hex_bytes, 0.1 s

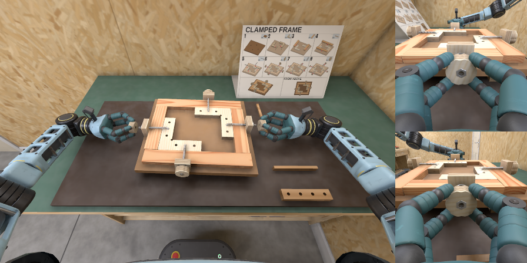R 235 448 375, -100 0 5, 5 0 100, 17, tips 19 -16 130, 19 17 131, -19 16 131, -19 -16 130. L -234 447 367, 100 0 -5, -5 0 -100, 18, tips 19 17 129, 19 -17 130, -19 -16 130, -19 17 130. Base. Head 0 52. Camera 530, 0 79 61, 100 0 0

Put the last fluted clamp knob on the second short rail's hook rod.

80280280A800800800FA48008008008008008008008008008008008008027FD80B800800800F97800800800800800800800800800800800800800800800800800
